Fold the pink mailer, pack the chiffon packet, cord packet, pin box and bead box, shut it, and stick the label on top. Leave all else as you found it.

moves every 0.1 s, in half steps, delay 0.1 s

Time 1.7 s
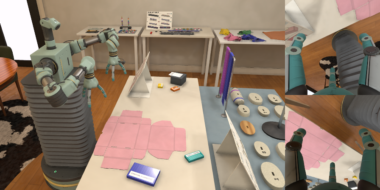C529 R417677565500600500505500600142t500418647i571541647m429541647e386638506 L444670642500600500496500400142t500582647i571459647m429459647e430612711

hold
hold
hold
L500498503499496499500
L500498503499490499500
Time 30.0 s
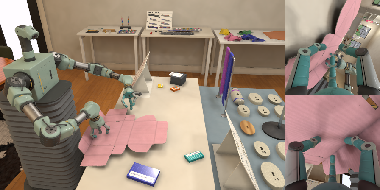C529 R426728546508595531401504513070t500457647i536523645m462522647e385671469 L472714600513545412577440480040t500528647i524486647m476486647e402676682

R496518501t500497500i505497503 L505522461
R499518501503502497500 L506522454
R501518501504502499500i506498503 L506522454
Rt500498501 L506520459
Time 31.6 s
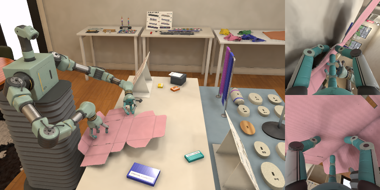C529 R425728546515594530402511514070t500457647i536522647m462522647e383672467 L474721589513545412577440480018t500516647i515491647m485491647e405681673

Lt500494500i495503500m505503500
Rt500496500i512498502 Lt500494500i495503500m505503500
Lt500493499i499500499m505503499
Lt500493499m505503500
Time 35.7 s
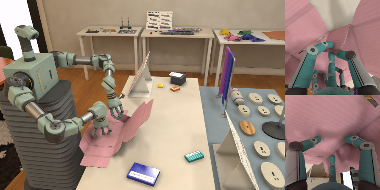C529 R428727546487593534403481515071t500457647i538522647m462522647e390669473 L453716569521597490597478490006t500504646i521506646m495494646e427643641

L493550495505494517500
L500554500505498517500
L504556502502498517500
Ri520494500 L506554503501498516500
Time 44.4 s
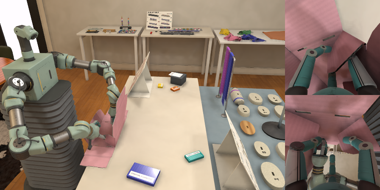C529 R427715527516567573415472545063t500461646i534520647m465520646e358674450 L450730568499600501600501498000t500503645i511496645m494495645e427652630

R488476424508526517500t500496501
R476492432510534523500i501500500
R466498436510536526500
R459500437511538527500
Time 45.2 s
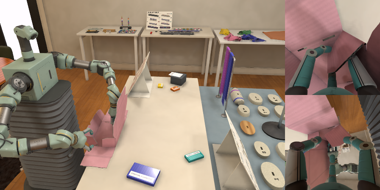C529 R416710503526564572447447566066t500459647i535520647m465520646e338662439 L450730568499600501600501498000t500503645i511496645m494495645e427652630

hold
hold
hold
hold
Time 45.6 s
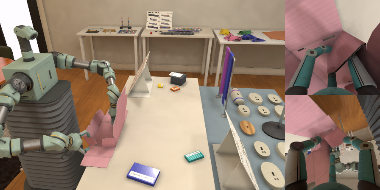C529 R413710501528564572453444568066t500459647i535520647m465520646e332658437 L450730568499600501600501498000t500503645i511496645m494495645e427652630

hold
R488490511505512509500t500503499i497498500m502499500
R472482520512526516500t500511497i488493497m512493497
R459476529519536524500t500503500i497498500m503498500
R457478533520538525500t500510498i488493497m512493497
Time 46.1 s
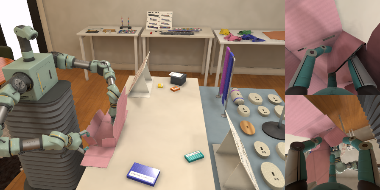C529 R412709502529563572458441569058t500463646i531518646m468518646e331657437 L450730568499600501600501498000t500503645i511496645m494495645e427652630

R464482535520538525500t500497501i504502501m497502501
R471490540519538524500t500499501i502501501m498501501
R478502553518536519500i505503502
R480514570515532516500m498501501
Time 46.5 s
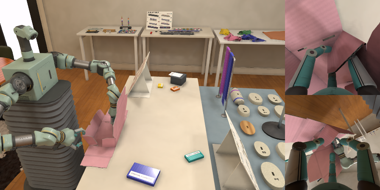C529 R405706507537560571484429569051t500465646i528516646m471516646e324651435 L450730568499600501600501498000t500503645i511496645m494495645e427652630

R485528584514526512500
R492536592511522509500t500501500i499500500m500500501
R500538589510520508500i499500500m501500500
R508532580508520509500
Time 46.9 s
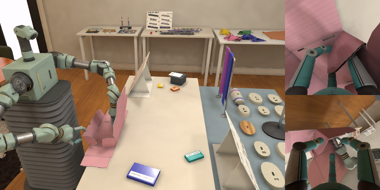C529 R402710520544558569500423564054t500465647i530517647m470517647e325656436 L450730568499600501600501498000t500503645i511496645m494495645e427652630

R519516553504518507500
R530502527498512507500
R538488509496508504500
R541484500496504504500
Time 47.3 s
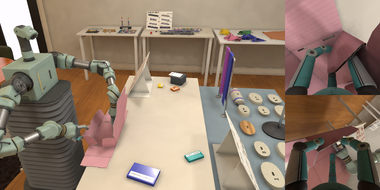C529 R404714530548557566510421561052t500466647i529517647m471517646e329669440 L450730568499600501600501498000t500503645i511496645m494495645e427652630

R540484499496504504500
R536484497496502504500t500498500i502501500m498501500
R522488494
R506494486t500498500i503501500m498501500
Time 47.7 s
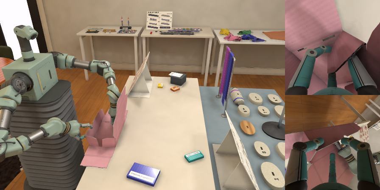C529 R410711530548560563514423563053t500465647i529518647m470517646e335671442 L450730568499600501600501498000t500503645i511496645m494495645e427652630

R482504471504498502500t500494500i505502500m495503500
R464510454510496502500t500493500
R460512436513494505500i503502500
R472506422513496505500t500499500
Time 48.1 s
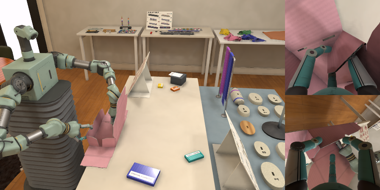C529 R408711526547560565514422562064t500459647i534519647m466520647e331666440 L450730568499600501600501498000t500503645i511496645m494495645e427652630

R488504413510496505500t500501500e457440482
R496502401510496505500e458456490
R498502388510496505500t500500499i501501500m499501500e461464493
R487504382511498506500t500498500i503502500m497501500e464456493
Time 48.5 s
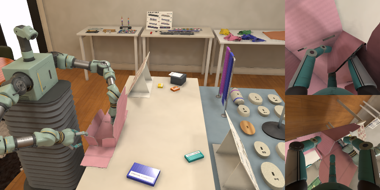C529 R404712512544557570514419557066t500458647i535520647m465521646e323655436 L450730568499600501600501498000t500503645i511496645m494495645e427652630

R470514387510500508500e471444492
R455528395510504508500i502501500m498501500
R448544401509506510500
R450562410509510513500
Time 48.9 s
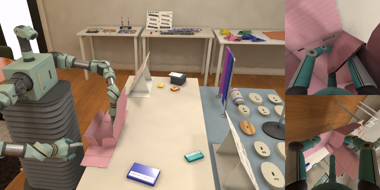C529 R400715492541555573518417552071t500457647i538522647m462522646e318647435 L450730568499600501600501498000t500503645i511496645m494495645e427652630

R458580422512510516500
R473592446513512518500
R487598474516514521500
R504584502516516521500
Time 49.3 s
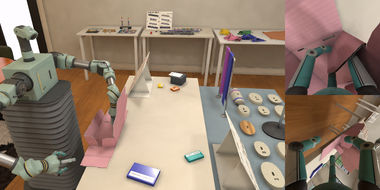C529 R392727477541553574528415545071t500456647i538522647m462522646e316649435 L450730568499600501600501498000t500503645i511496645m494495645e427652630

R518564519516518518500
R522538524512514513500
R516520518
hold
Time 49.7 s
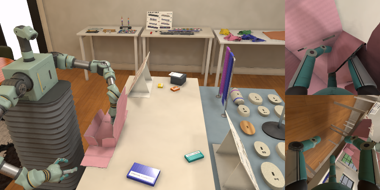C529 R394739479543550575540415534071t500456647i538522647m462522646e317662438 L450730568499600501600501498000t500503645i511496645m494495645e427652630

hold
hold
R504498502
R519498512
R533498521
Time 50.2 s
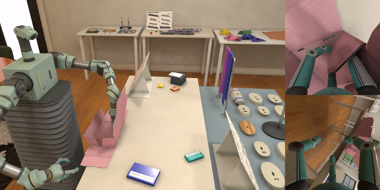C529 R395740480543550575542415532071t500456647i538522647m462522646e317664438 L450730568499600501600501498000t500503645i511496645m494495645e427652630

R534498523
R521496514t500498500i502501500m498501500
R510482508
R508462506500498500500t500497500i503501500m498501500
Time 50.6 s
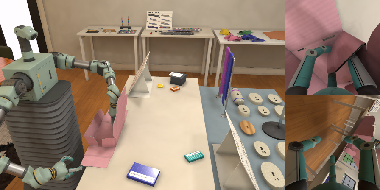C529 R399740483543550575542415532073t500456647i538522647m461522646e319666439 L450730568499600501600501498000t500503645i511496645m494495645e427652630

R521438505499492490500
R535426506495482480500t500497500i502501500m498502500
R542428513493476469500m497502500
R543434520492472464500t500497500i502502500m496503500
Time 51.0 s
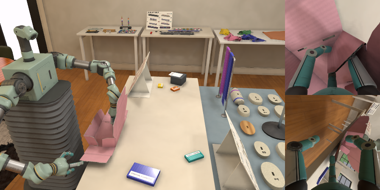C529 R402730483542548577534413536078t500452647i541523647m460522646e320662438 L450730568499600501600501498000t500503645i511496645m494495645e427652630

R537446529493470463500m496504500
R532454533492470461500i502501500m496504500
R530464535492470461500t500499500
R527472535492472461500t500498500i502501500m497504500
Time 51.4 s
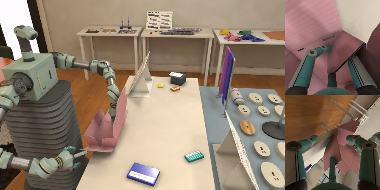C529 R408721488539543582507410544084t500450647i542525647m456525646e323663438 L450730568499600501600501498000t500503645i511496645m494495645e427652630

R525478537495472462500i502501500
R524482532495472462500t500498500i502501500m497504501
R523486531492472461500
R523488528492472461500t500498500i502501500m498502500
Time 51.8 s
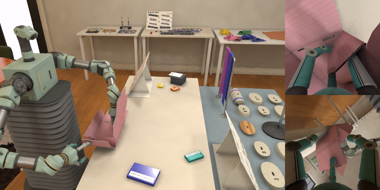C529 R412717494534537586479413546089t500448647i544526647m454527647e327668440 L450730568499600501600501498000t500503645i511496645m494495645e427652630

R523490528492472461500t500499500
R524492527492472461500t500498500i502501500m498502500
R526494525492472461500m499502500
R529494525492472461500t500499500m499501500
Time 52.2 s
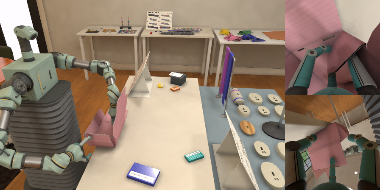C529 R415715498528534590453424544092t500446647i546527647m452528647e332673442 L450730568499600501600501498000t500503645i511496645m494495645e427652630

R531496526495472462500m500501500
R533496524495472462500
R531498526495472462500m501500500
R527496530495472464500
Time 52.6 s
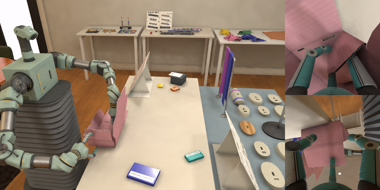C529 R420714502520532593430439536093t500446647i546527647m452528647e340678446 L450730568499600501600501498000t500503645i511496645m494495645e427652630

R522496542494478473500
R516496553492484483500m501500500
R512496554483492494500
R509496551473496500500m502500500
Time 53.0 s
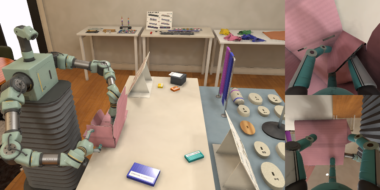C529 R423714509513532594417452528093t500446647i546527647m452528647e347680449 L450730568499600501600501498000t500503645i511496645m494495645e427652630

R508496541463500504500m502499500
R506498533456500505500
R504498526452502506500
R505498523450500508500
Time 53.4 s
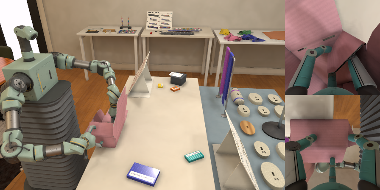C529 R424714515512551585417457537091t500446647i546527647m454527646e350677448 L450730568499600501600501498000t500503645i511496645m494495645e427652630

R505500520450500508500
R505504517453500508500
R504504510466500507500
R503504506m499501501
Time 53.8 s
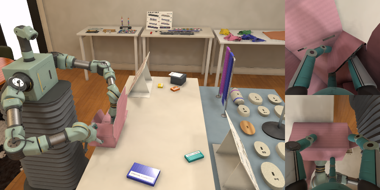C529 R424714518510573568419466548091t500446647i546527647m455527646e355671447 L450730568499600501600501498000t500503645i511496645m494495645e427652630

hold
Rm498500501
hold
R501504504497500500500t500501500i499499500m501499500
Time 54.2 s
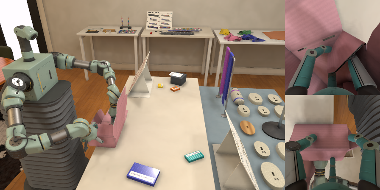C529 R424714518509576564419468549092t500446647i546527647m453527647e358669448 L450730568499600501600501498000t500503645i511496645m494495645e427652630

R501506507486500502500t500505500i496498500m504497500 L493542507501502507500
R501510510471500504500 L493542507500502506500
R501512510460500507500t500505500i496498500 L493540507500502503500
R501514510457500507500t500505500i496497500m506497500 L493540507499502501500
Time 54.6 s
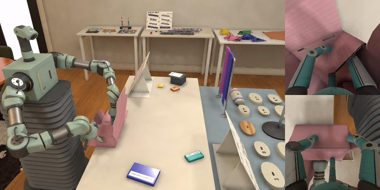C529 R424715518508581558419472552086t500450647i543525647m454527646e359668448 L450730568500600500600500498000t500503645i511496645m494495645e427652631

R501516510456500505500t500505500i496497500m510494500 L493540507500502500500
R500518508456500505500t500505500i496497500m511494501 L493540507499502499500
R501520507457502504500t500505500i496498500m510494501
R498522504460502501500t500505500i495498500m510494501
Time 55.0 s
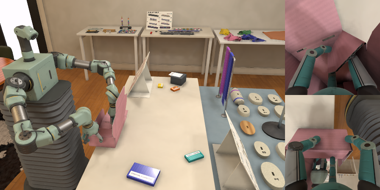C529 R425716519507593537420483557076t500456647i539522647m457525646e367665451 L450730568503600499600497497000t500503645i511496645m494494645e427652632

R497530503462502497500t500505500i495498500m510493501 Lm512509493
R494538503462502497500t500505500i495498500m510492501 Li486506494
R494546503462504497500t500505500i496497500m510492502
R494552500465504497500t500505500i496497500
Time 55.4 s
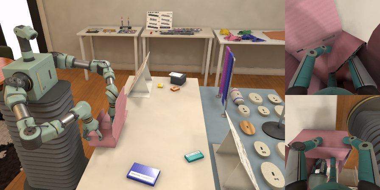C529 R425715519512597522420496560068t500463647i534520647m458526643e373662453 L450730568503600499600496497000t500503645i511496645m494495645e427652632

R494558497466504496500t500505500i495497500m511492504
R493564495468504494500t500505500i495497500
R493568493466506493500i495497500
R493572493468506491500t500505500i495497500
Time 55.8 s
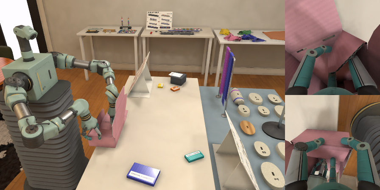C529 R425714520520597514421508560060t500467647i529516647m459525640e374661454 L450730568504600499600496497000t500504645i511496645m494495645e427652632

R507504499501500504500t500506500i495498500 L507504499501500501500
hold
Rt500506498i495499499m508501505
Rt500506498i493498498m508497500
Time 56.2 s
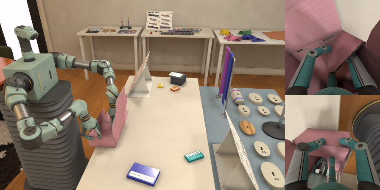C529 R426714520521596518421506561056t500471648i527514647m457524646e372661453 L451730568504600500600496497000t500504646i511496645m494495646e427652631

hold
R494506505493500501500t500507497i491496496m514493499 Li485506493
R496502501503498503500t500504498i495498498m514494500 L491510502497502500500
R494498500513498505500t500497499i503503499m513495500 L493512504496502498500
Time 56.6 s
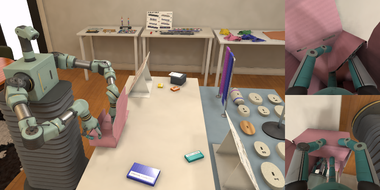C529 R426714520521596516421507561053t500472647i523511646m456524646e373661453 L452730568504600500600496497000t500504646i511497646m494495646e427651632

R496498498521496508500t500490500i509508501m510496501 L493516504
R496498498524496508500i509508501m510496500 L493520504496500498500
R499500496525496507500t500489500i512509501m504499500 L493524504496500498500
R499502496527496505500t500492500i509507500m504500500 L493526504497500497500
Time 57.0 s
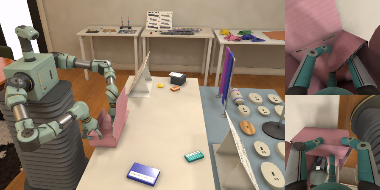C529 R425713519517594529420496560060t500463647i531517646m464519647e369662451 L451730568506600498600494497000t500505646i511497645m494496646e427651633

R500504497528498507500t500490500i507505500m500502500 L493530507497502497500
R502502496528498507500t500495500i503502500m498504500 L493534507
R502502496528496507500i502501500m496505500
R502502496528496507500t500498500i503501500m493506500 L494534505499500501500
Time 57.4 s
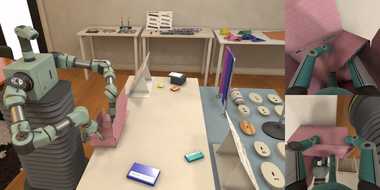C529 R425713519513589544419483557073t500453647i539523647m464521646e364664449 L451730568509600497600491497000t500505646i511497645m494496645e427652635

R502502496529496506500m494505500
R503502497527498505500t500497500i504502500m493504500
R501502499520498504500t500497500m494503500
Rt500497500i503502500m495502500
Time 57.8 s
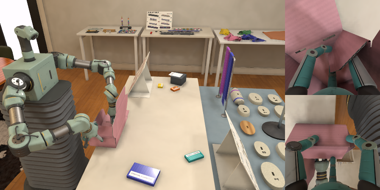C529 R425714518509581558419472551084t500451647i542524647m456527646e361667448 L451730568509599496599490497000t500505646i511497645m494496645e427652635

R500502503m496501500
R500502503t500498500m498500500
R500504503
Rm501499500
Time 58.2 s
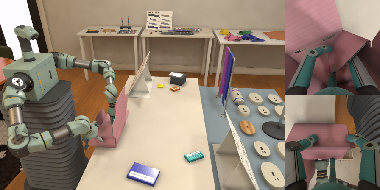C529 R425714519508579561419470550090t500448646i544526647m452528646e360668448 L451730568509599496599490497000t500505646i511497645m494496645e427652635

Rt500501500i499499500m500499500
Rt500505500i494497500m506496500
Rt500509500i489494499m511493500
Ri491495499
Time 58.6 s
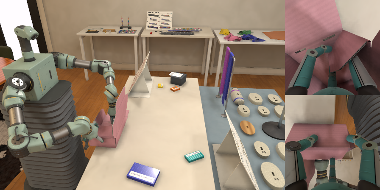C529 R425714519508579561419470550086t500450647i541524647m453527646e360668448 L451730568509599496600490497000t500505646i511497645m494496645e427652635

Rt500503500i497498500
Rt500498500i502501501m504498500
R501500501496500501500
R501502504483502502500i502502500
R502506509469502504500t500502500i500501500
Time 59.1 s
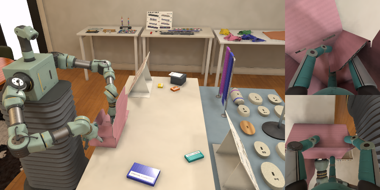C529 R425714519508579561419470550077t500453647i538522647m458524647e360668448 L451730568509599496599490497000t500505646i511497645m494496645e427652635

R502510511459502505500t500505500i495497499m506497500
R501512510456502505500t500510499i487493498m513492499
R500516508456502505500t500516496i479488494m522487495
R500522508455502504500t500517496i479488493m526484494
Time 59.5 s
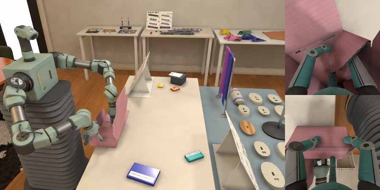C529 R425714519507589545420478556070t500458646i534519646m458525646e366665450 L451730568510599496599490497000t500505646i511497645m494496645e427652635

R500528506456502502500i486493495m525485495
R500534503457502501500t500494503i507507503m503497502
R496542501459502500500m504496502
R496550501458502498500t500495503i507507504m507494504
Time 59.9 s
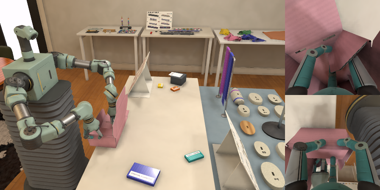C529 R426714520508596527420490560052t500471644i523510643m460525643e373661453 L451730568510599496599490497000t500505646i511497645m494496645e427652635

R493554501459504497500m509492504
R493560498463504495500t500504500i498499500
R492566494465504494500m509492506
R492570491466504493500t500505499i496498500m509492507
